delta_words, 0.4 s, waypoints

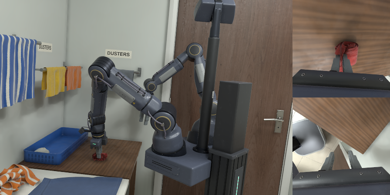R 12 359 1585, -10 99 14, -56 -17 81, 40. L -210 520 1405, 6 96 28, 18 -28 94, 8. Base. Camera 552, 1 13 99, 100 -8 0

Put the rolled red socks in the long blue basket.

R right 0 L left 7 up 67 tipaway 5 ccw 12 close 8 B500500500
